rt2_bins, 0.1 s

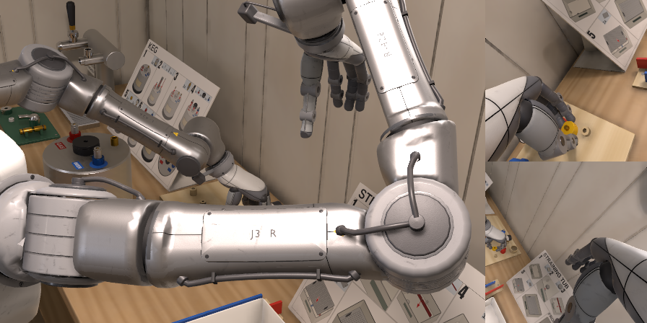R 499 -333 538, 0 0 -100, 100 0 0, 104, tips 9 -10 133, 25 112 135, 7 113 135, -11 113 131. L 748 -40 90, 1 1 -100, -55 84 1, 16, tips 16 -33 134, 25 -65 135, 6 -66 135, -11 -47 60. Base. Camera -367 -786 980, 73 50 -48, 58 -82 3

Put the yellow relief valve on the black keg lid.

0 128 128 128 128 128 128 0 128 128 128 128 128 128 128 128 128 128 128 128 125 135 135 128 128 142 251 128 128 128 128 128 128 128 128 128 128 128 128 128 128 128
